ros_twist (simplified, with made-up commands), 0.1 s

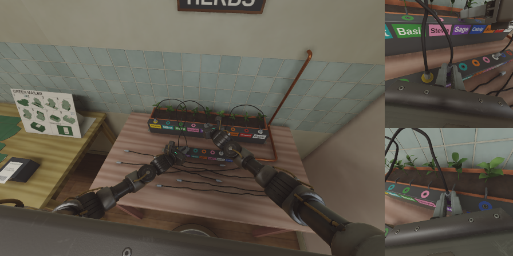R 698 -8 122, 81 37 -46, 42 -91 1, 11. L 560 101 59, 77 -45 -46, -51 -86 0, 11. Base. Camera 115 9 804, 63 8 -78, 12 -99 0

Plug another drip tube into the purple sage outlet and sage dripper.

right_twist: {linear: {x: 0.000, y: -0.001, z: -0.018}, angular: {x: -0.01, y: 0.03, z: 0.00}}
right_gripper: {position: 0.000}
left_twist: {linear: {x: 0.000, y: 0.000, z: -0.018}, angular: {x: 0.01, y: 0.05, z: 0.00}}
left_gripper: {position: 0.000}
cmd_vel: {linear: {x: 0.000, y: 0.000}, angular: {z: 0.00}}
